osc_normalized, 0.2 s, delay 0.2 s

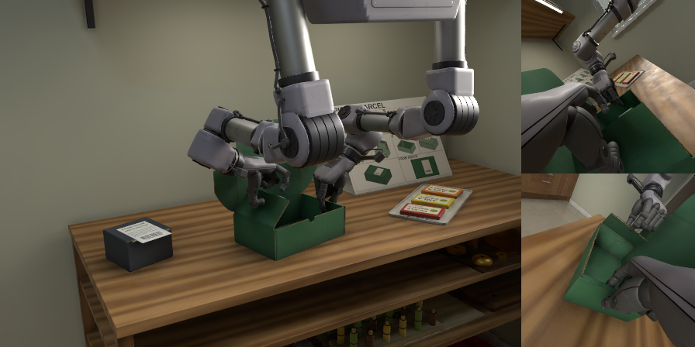R 270 -113 56, 2 8 -100, 11 99 8, 0, tips 15 48 124, 22 67 125, 5 45 63, -12 43 56, -28 40 51. L 261 75 124, 5 -36 -93, -12 92 -36, 30, tips 16 -16 108, 24 -77 110, 5 -43 75, -11 -40 66, -27 -38 60. Base. Camera -748 745 525, 81 -52 -27, -54 -84 -3

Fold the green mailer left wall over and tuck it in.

[0.000, 0.000, 0.000, 0.000, 0.000, 0.000, 1.00, 0.000, 0.000, 0.000, 0.000, 0.000, 0.000, 0.000, 0.000, 0.000, 0.000, 0.000, 0.000, 0.000, 0.000, 0.000, 0.001, -0.012, -0.003, -0.006, -0.003, 0.000, 0.40, 0.000, 0.000, 0.000, 0.000, 0.000, 0.000, 0.000, 0.000, 0.000, 0.000, 0.000, 0.000, 0.000, 0.000, 0.000, 0.000, 0.000, 0.000]
